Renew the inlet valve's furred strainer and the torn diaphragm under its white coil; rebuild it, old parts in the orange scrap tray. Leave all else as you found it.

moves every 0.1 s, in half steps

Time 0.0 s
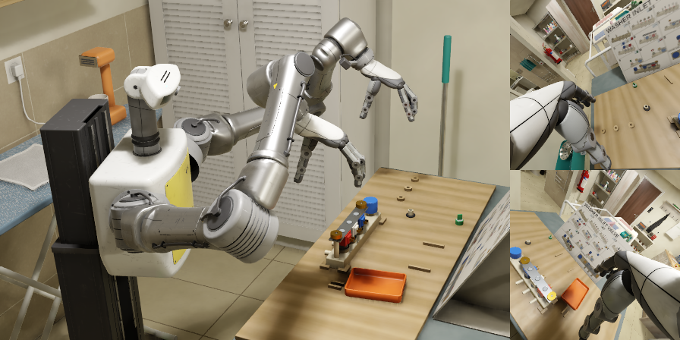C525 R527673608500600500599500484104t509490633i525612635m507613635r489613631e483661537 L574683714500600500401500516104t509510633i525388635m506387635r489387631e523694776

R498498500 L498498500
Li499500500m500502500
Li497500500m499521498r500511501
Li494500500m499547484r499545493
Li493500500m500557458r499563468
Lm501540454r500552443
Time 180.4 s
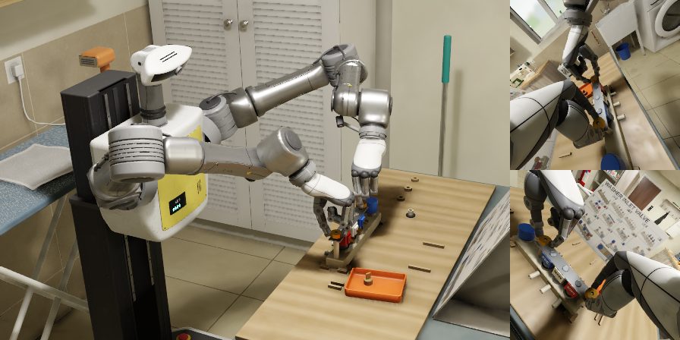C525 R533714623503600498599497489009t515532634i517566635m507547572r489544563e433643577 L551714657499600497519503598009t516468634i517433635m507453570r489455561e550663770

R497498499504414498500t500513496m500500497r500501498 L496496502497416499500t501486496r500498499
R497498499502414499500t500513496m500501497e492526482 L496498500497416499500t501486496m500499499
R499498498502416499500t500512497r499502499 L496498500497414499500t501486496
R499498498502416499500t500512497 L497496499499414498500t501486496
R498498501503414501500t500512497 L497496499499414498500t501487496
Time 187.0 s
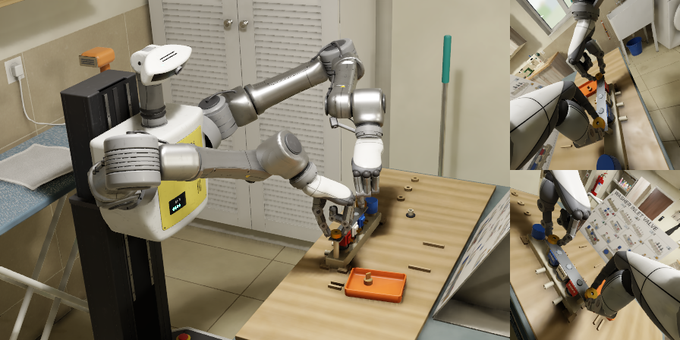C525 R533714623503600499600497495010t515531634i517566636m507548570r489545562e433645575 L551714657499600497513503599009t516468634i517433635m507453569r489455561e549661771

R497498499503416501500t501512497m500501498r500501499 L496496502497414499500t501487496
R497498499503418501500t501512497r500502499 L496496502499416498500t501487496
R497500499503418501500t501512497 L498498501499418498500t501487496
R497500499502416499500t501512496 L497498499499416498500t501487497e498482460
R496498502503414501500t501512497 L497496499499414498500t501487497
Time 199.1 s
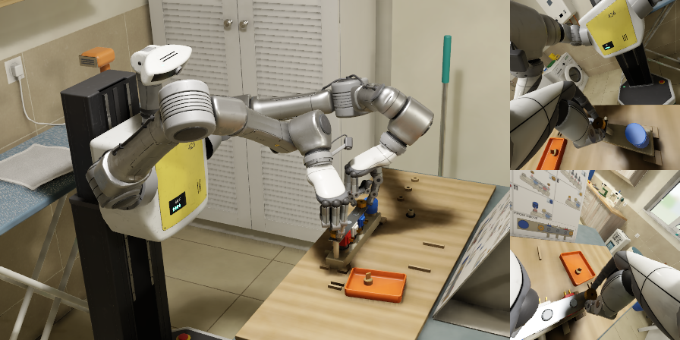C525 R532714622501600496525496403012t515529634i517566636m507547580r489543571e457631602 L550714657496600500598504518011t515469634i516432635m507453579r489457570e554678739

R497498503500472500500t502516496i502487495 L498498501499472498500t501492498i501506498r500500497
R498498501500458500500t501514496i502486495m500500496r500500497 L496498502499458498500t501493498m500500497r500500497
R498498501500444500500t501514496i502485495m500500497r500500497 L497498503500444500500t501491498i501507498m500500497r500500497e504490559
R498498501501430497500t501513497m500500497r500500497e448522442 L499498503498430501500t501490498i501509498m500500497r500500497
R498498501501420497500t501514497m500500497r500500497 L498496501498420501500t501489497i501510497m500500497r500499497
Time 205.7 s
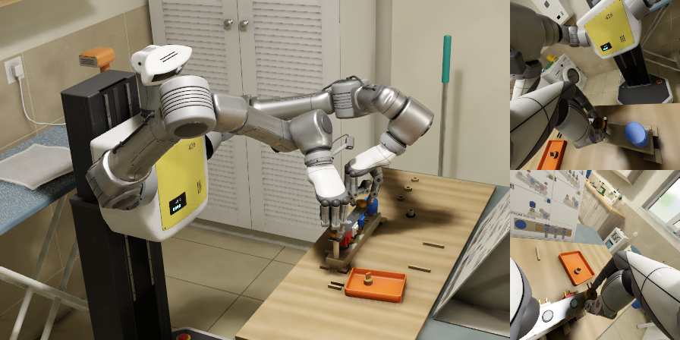C525 R532714622500600496521496402013t515528634i516567636m507547580r489544571e457630603 L550714657496600500599504514012t515470634i517431636m507453580r489456571e554678739

R499500503500478500500t501512497i501492497m500500498r500500498 L498498501500480500500t502483496i502512496m500500496r500500497e501492517
R499500503499470498500t502517496i502487495m500500496r500500497 L498498501500470500500t501484496i502513496r500500497
R498498501501454497500t501516496r500500497 L496496502500454500500t501485496m500500497r500500497
R498498501502440499500t501516496i502486495m500500497r500500497e458516449 L496498502500440500500t501486496m500500497r500500497
R497498499500428500500t501515496m500500497r500500497 L496498502498428501500t501486496m500500497r500500497
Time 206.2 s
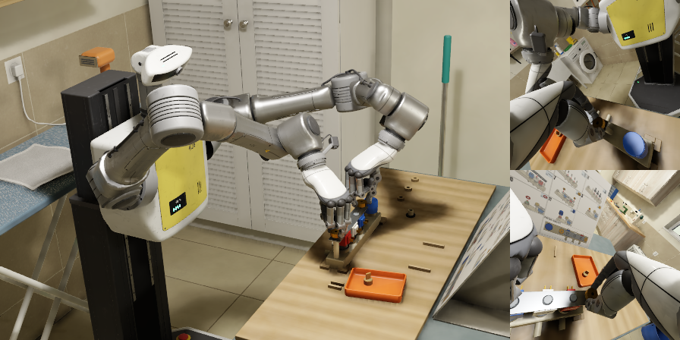C525 R533714623502600497553496415010t515530634i517565635m507548576r489544568e450631596 L551714657496600499589503546009t516468634i517432635m507453575r489456567e554676749

R496498502500422500500t501515496m500500497r500500497 L498496501497420499500t501485496m500500497r500499497
R496498502502418499500t501515496i502487496m500500497r500500497e440536432 L498496501497418499500t501485496m500500497r500499497e491468580
R497498499502418499500t501515496m500500497r500501497 L498496501497418499500t501486496m500500497r500499497
R497498499502418499500t501514496m500500497r500501497 L496496502497418499500t501486496m500500497r500499497
R497498499502418499500t501514496m500500497e451530458 L496498502497418499500t501485496m500499497
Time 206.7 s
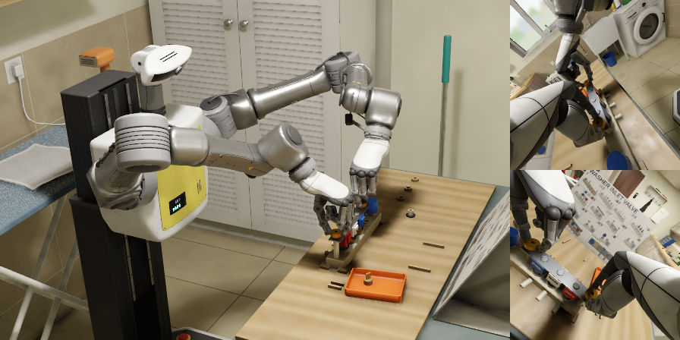C525 R533714623503600498593497464010t515531634i517566636m507548572r489544563e436639581 L551714657498600498543503590009t516468634i517432635m507453571r489455562e552667768

R497498499504418498500t501514496i503485495m500500497r500501498 L497498499497418499500t501486496r500499499
R497498499504418498500t501513497m500501497 L496496500497418499500t501486496r500499499
R499498498502418499500t501513497i502485495r499501499 L496496500497418499500t501486496m500499499
R499498498502418499500t501513497r499501499e506538478 L496498502497418499500t501485496
R500498500502418499500t501513496 L498498501497418499500t501486496
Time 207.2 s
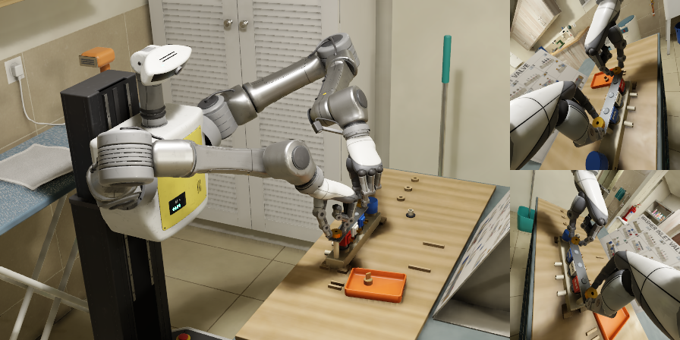C525 R533714623503600500591497542010t515531634i517566635m507549567r489546560e430645575 L551714658501600497465503594010t516467634i517432635m507451567r489454560e548658772

R497500499503418501500t501514496 L498498496499418498500t501486496e498480455
R498498501503418501500t501513496 L497498497499416498500t501486496
R496498502503418501500t501513497 L497496499501418497500t501486496
R496498502503426501500t501513497 L497496499501428497500t501486496
R498498501501438502500t501513497 L497496499501440497500t501486496e491474434
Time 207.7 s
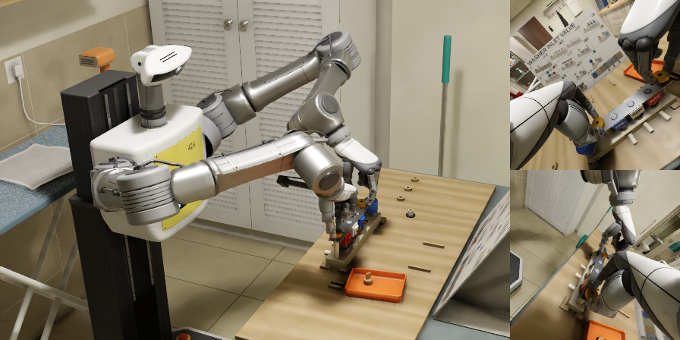C525 R532714623503600503547496588010t515532634i517567636m507549567r488546560e441661571 L551714658502600497416503554010t516467634i517432635m507451567r489454560e547652759

R499498503501456502500t501513496 L497496499501456497500t501486496
R496498502501472502500t501513496 L497496499501472497500t501486496
R496498502501486502500t501513496 L497498499502486499500t501486496
Rt501513497 Lt501486496
Rt500513497 Lt501486496
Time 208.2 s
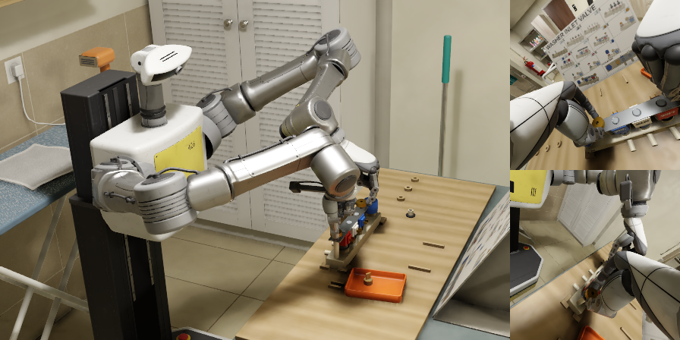C525 R532714623501600504520496598010t516532634i517567636m507549567r488546560e447665572 L551714658503600499404504528010t516467634i517432635m507451567r489454560e545649752

Rt501513497 Lt501486496
Rt501513496 L498496501t501486496i502513496
R498492501t501513496 L498490501t500486496
R498486501t501513496 L498486501t500486496
Rt500513497 L498488501t500491498i501509498
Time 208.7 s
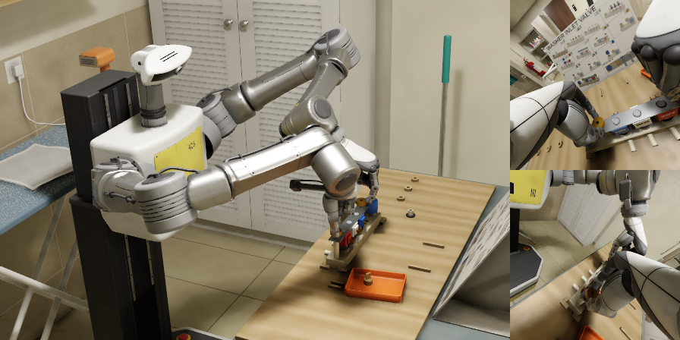C525 R532712623501600504521496598010t515532634i517567636m507549567r488546560e447664572 L551712657504600499404504528010t516467634i517432635m507451567r489454560e545648752

Rt500513497 Lt500495499i501505499m500500501
Rt500513497 Lt500495499m500501502r500500501
Rt500513496 Lt500494498r500501502
R498494501t500513496 L498496501t499494498
R498486501t500513496 L498488501t499494498m500500501
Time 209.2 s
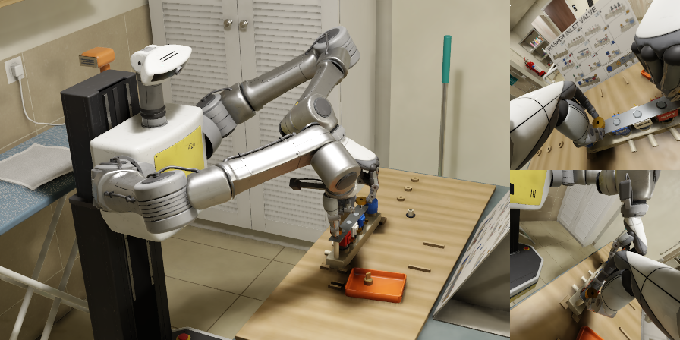C525 R532712623501600504521496598010t515532634i517567636m507549567r488546560e447664572 L551712657504600499404504528010t516468634i517431636m507452569r489454562e545648752

R496474502500502500500t500513497e503486507 L499478503t499494498
R490466498500510500500t500513496 L505468511t499494499m500500501
R483464490498518501500t500513496 L511464526500502500500t499494499
R478468484500532500500t500514496 L523470547500508500500t500494499
R471478480500546500500t500514496 L531482565500512500500t500494498r500500501e498506581
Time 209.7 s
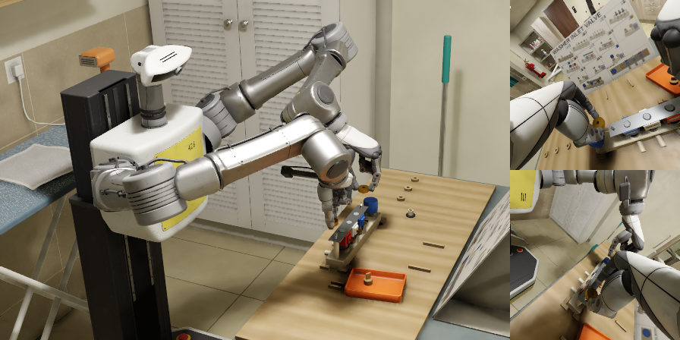C525 R530705621501600504533496594010t515531634i517566635m507549567r488546560e440659571 L553705662504600499405504531010t515468634i517431635m507452570r489455562e544646759

R468488477500554500500t500514496 L538498577500514500500t500494498e500516594
R467496475500556500500t500514496 L540512581500514500500t500492498i501507498e499528597
R470508476500558500500t500514496 L538532577500516500500t500491498i501509497m500500499r500499499e499538592
R473520479500558500500t500514496 L535548570500516500500t500490498i501510497r500499498e498544581
R477528482499558498500t500514496 L530560559500516500500t500488497i501511497m500499498e499546568
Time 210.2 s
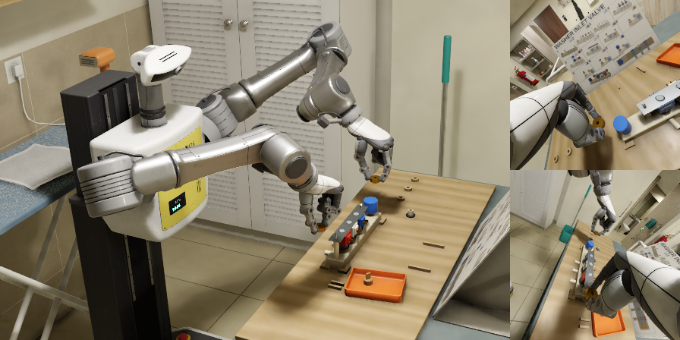C525 R522705615502600503574496567010t515531634i517566635m507549567r488546560e421653568 L563710681504600498410504543010t516468634i517432635m507452569r489454562e543653783

R478534485497556499500t500514496 L523570547500516500500t500486496i501512496e502548554
R483536490497556499500t500514496 L516576532500514500500t501486496e506548539
R488538492500556500500t500513496 L510574522500512500500t501486496i502513496r500500499e508542523
R489540494500558500500t500513496 L505562511t500488497i502510497
R489542496499556498500t500513497 L500546504t500493498i501506498
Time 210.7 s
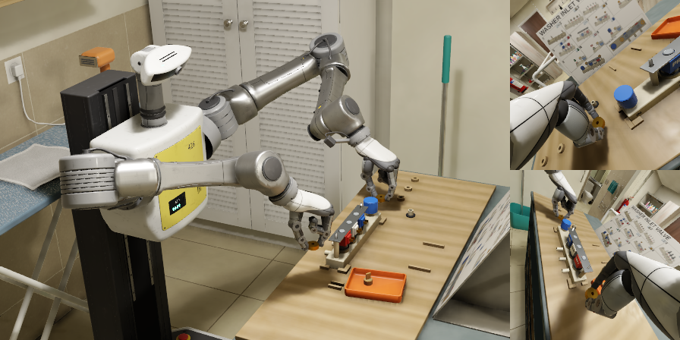C525 R519714612503600502596497527010t515531634i517566635m507549567r488546560e413651568 L567727689503600499415504553010t516468634i517432635m507451568r489454560e544664792

R492540497499556498500t500514497 L498530501t499494499i500505499m500500501r500500501
R495540498499558498500t500514497 L496518502498500501500t499494499m500501501
R497540499499556498500t500514496 L498508501t500494499m500501502r500501502
R497540499499550498500t500514496e544512500 Lt499494498
R497542499500536500500t500514496 Lt499494498i501506498
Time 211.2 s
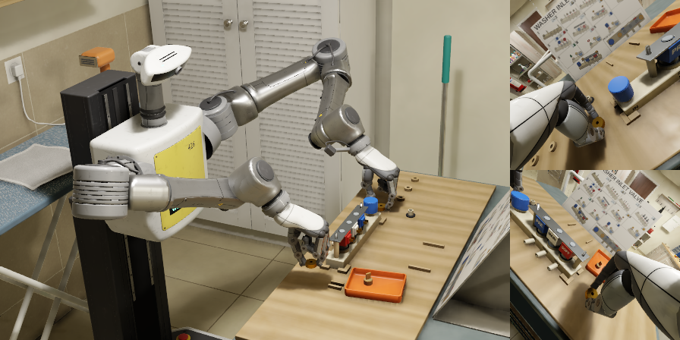C525 R518726611504600500596496474010t515531634i517566635m507549567r488546560e419655567 L567733689503600498415504553010t516468634i516431635m507452570r489454562e545667792

R497540499498522501500t500514496 Lt499494498
R496532502500510500500t500514496 Lt499494499
R498520501t500514496 Lt499494499
R498510501500500500500t500514496 Lt499494499
R498502501t500514496 Lt499494499
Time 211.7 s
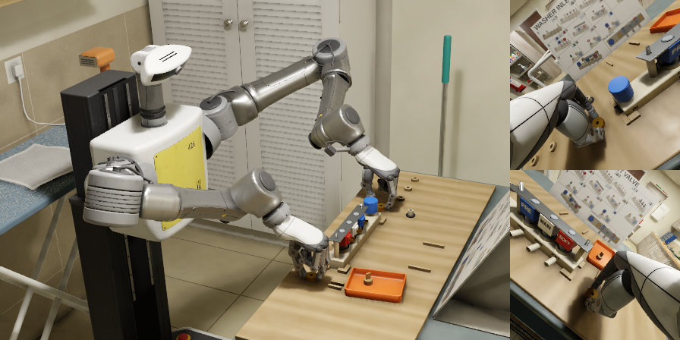C525 R518733610504600499593496464010t515531634i517566635m507549567r488546560e424658566 L567733689503600498415504553010t515468634i517432635m507452570r489455562e545667792

Rt500514496 Lt499494499
Rt500514496 Lt499494498
Rt500514496 Lt499493498
Rt500510497i502489496 Lt500495499i501504499
Rt500504499i501496499 Lt500499500i500501500
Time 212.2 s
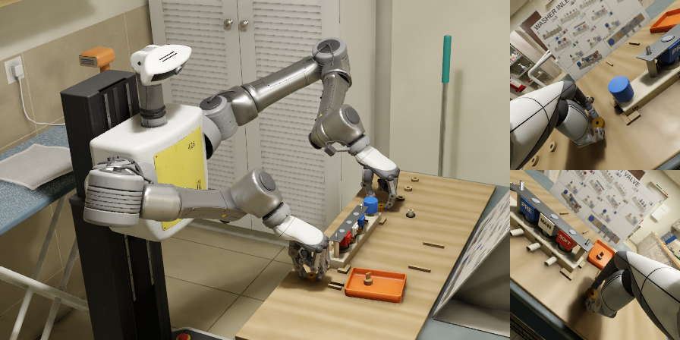C525 R518733610504600499593496464010t515531634i517566635m507549567r488546560e424658566 L567733689503600498415504553010t515468634i517431635m507452570r489455562e545667792

Rt500499500i500501500 Lt500501500i499500500
Li500499500
Ri500501500 Lt500501500
Rt500499500i500501500 Lt500501500i500499500
Rt500497500i500503500 Lt500503500i500497500
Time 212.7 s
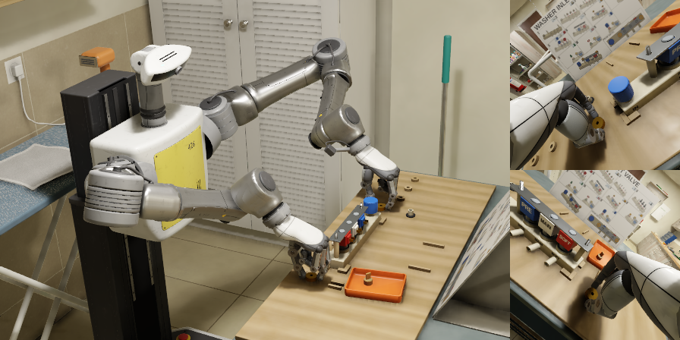C525 R518733610504600499593496464013t515529634i517569636m507549567r488546560e424658566 L567733689503600498415504553013t515470634i517430635m507452570r489455562e545667792

Rt499494500i499508500m500498503r500499503 Lt499507500i500493500m500500502r500501503
Rt499493500i499509500m500499505r500499506 Li500493500m500502504r500501505
Rt500496500m500498508 Lm500501508r500501506
Rt500499500m500499508r501499506 Lr500501505
Rm500500507r501499505 Lm500499505r500501504
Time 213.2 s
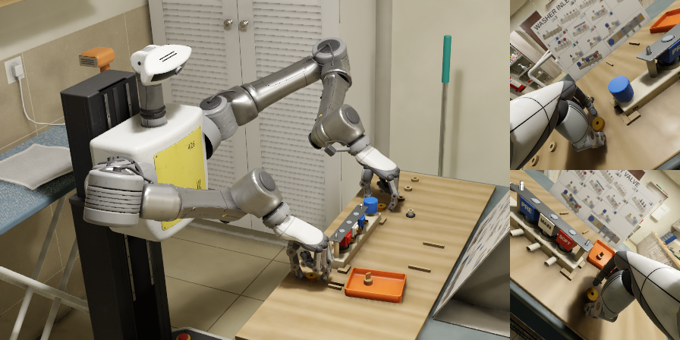C525 R518733610504600499593496464023t514522634i516578636m507547574r488545566e424658566 L567733689503600498415504553022t514476634i517422635m507454576r489456568e545667792

Rm500500502r501498504
Rm500501502
Rr500500501 L498496501
R498488501 L498486501
R498474501 L498474501
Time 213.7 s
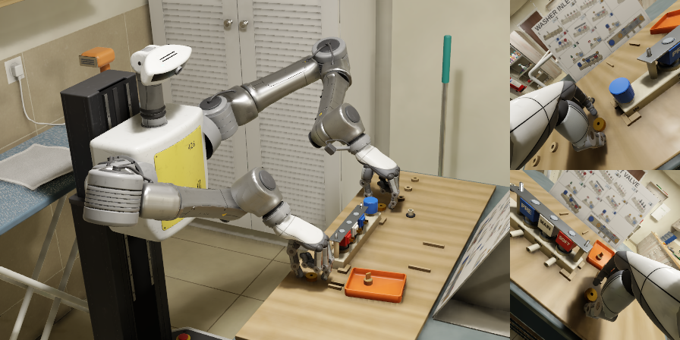C525 R518732610504600499593496464024t514523634i516578636m507547580r490544571e424658566 L567732689503600498415504553023t514477634i517422635m507453579r489457571e545666792

R502452504502502499500 L495452498
R508434509502506499500 L491432489
R521422519504510500500e516452526 L483418470496498502500
R536420532506512499500e532448534 L474416450495496504500e499452452
R549430542508512499500 L464426433495494504500e503452433
